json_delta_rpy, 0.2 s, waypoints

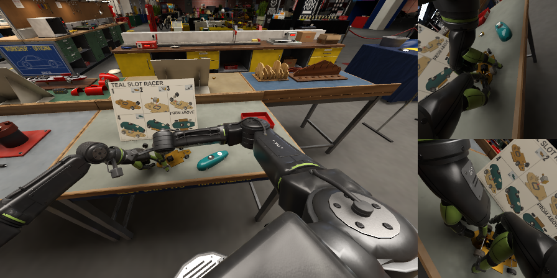R 543 -61 23, 1 0 -100, 100 2 1, 72, tips 16 -13 123, 15 106 124, 6 43 74, -10 40 66, -21 39 60. L 535 17 11, 2 0 -100, -28 96 -1, 0, tips 33 -78 94, 29 -110 121, 6 -41 64, -10 -38 58, -22 -38 54. Base. Head -30 43. Camera 92 -42 530, 63 -37 -69, -50 -86 0

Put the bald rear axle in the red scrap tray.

{"right": {"position": {"x": 0.8, "y": -1.2, "z": -0.3}, "rotation": {"roll": 0.2, "pitch": 0.5, "yaw": 0.5}, "grip": 0.58, "thumb": {"thumb_x": 0.0, "thumb_y": 18.0, "thumb_z": 2.0}, "index": {"index_x": 0.0, "index_y": -11.0, "index_z": 2.0}, "middle": {"middle_x": 0.0, "middle_y": 0.0, "middle_z": -0.1}, "ring": {"ring_x": 0.0, "ring_y": -0.1, "ring_z": -0.3}, "little": {"little_x": 0.3, "little_y": 0.0, "little_z": 0.0}}, "left": {"position": {"x": -1.2, "y": 7.2, "z": -13.9}, "rotation": {"roll": 3.3, "pitch": 0.7, "yaw": 0.2}, "thumb": {"thumb_x": 0.2, "thumb_y": -0.3, "thumb_z": 0.5}, "index": {"index_x": -3.9, "index_y": 22.8, "index_z": 4.9}, "middle": {"middle_x": 0.0, "middle_y": 0.0, "middle_z": -0.1}, "ring": {"ring_x": 0.0, "ring_y": -0.1, "ring_z": -0.2}, "little": {"little_x": 0.1, "little_y": 0.6, "little_z": 0.8}}, "base": {"forward": 0.0, "left": 0.2, "turn_left": 0.1}}
